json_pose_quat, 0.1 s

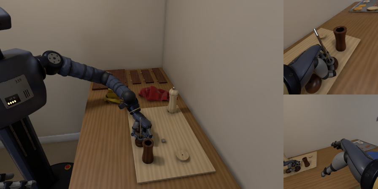R 573 -228 1171, 20 81 -56, 93 2 36, 96, tips 15 -12 123, 21 106 124, 4 106 125, -13 107 122, -28 104 102. L 610 241 897, 5 -41 -91, -99 -11 -1, 17, tips 17 -25 107, 17 -68 108, 7 -45 63, -10 -43 56, -22 -41 51. Base. Camera 929 -285 1537, -43 74 -52, 86 50 -1
{"right": {"position": [0.573, -0.228, 1.171], "rotation": [0.200, -0.556, -0.685, -0.427], "gripper": 0.096, "thumb": [0.015, -0.012, 0.123], "index": [0.021, 0.106, 0.124], "middle": [0.004, 0.106, 0.125], "ring": [-0.013, 0.107, 0.122], "little": [-0.028, 0.104, 0.102]}, "left": {"position": [0.610, 0.241, 0.897], "rotation": [0.138, 0.728, -0.652, 0.161], "gripper": 0.017, "thumb": [0.017, -0.025, 0.107], "index": [0.017, -0.068, 0.108], "middle": [0.007, -0.045, 0.063], "ring": [-0.010, -0.043, 0.056], "little": [-0.022, -0.041, 0.051]}, "base": [0.000, 0.000, 0.000]}

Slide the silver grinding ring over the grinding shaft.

{"right": {"position": [0.573, -0.229, 1.171]}, "left": {"thumb": [0.016, -0.024, 0.107], "middle": [0.007, -0.044, 0.062], "ring": [-0.010, -0.043, 0.055], "little": [-0.021, -0.041, 0.052]}}
